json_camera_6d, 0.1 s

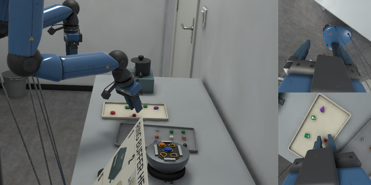R -13 54 1421, 27 72 64, 71 29 -64, 22. L -300 -150 1675, -5 93 37, 35 37 -86, 94. Base. Camera 1486, 5 -93 -37
{"right": {"position": [-0.013, 0.054, 1.421], "rotation": [0.650, -0.627, 0.430, 0.709, 0.295, -0.641], "gripper": 0.022}, "left": {"position": [-0.300, -0.150, 1.675], "rotation": [0.936, -0.088, 0.340, 0.347, 0.368, -0.863], "gripper": 0.094}, "base": [0.000, 0.000, 0.000]}

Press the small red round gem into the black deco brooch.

{"right": {"position": [-0.013, 0.055, 1.421], "rotation": [0.646, -0.628, 0.434, 0.713, 0.292, -0.637], "gripper": 0.022}, "left": {"position": [-0.300, -0.150, 1.675], "rotation": [0.936, -0.088, 0.340, 0.347, 0.368, -0.863], "gripper": 0.094}, "base": [0.000, 0.000, 0.000]}
